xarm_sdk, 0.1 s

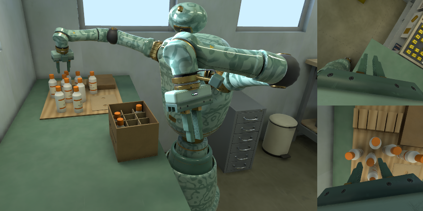R 539 -577 179, 1 -25 -97, -100 -5 0, 46. L 457 487 294, -1 35 -94, 100 0 -1, 16. Base. Camera 819 862 617, -50 -75 -43, -84 54 4
right.set_servo_cartesian([539.3, -576.6, 179.3, 180.0, -14.3, -86.9])
right.set_gripper_position(352)
left.set_servo_cartesian([456.8, 486.6, 294.3, -179.3, -20.4, 89.7])
left.set_gripper_position(124)
base.move(0.0, 0.0, 0.0)

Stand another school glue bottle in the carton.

right.set_servo_cartesian([540.0, -576.4, 178.0, 180.1, -14.3, -86.8])
left.set_servo_cartesian([456.9, 486.8, 294.2, -179.3, -20.4, 89.7])
base.move(0.0, 0.2, 0.0)
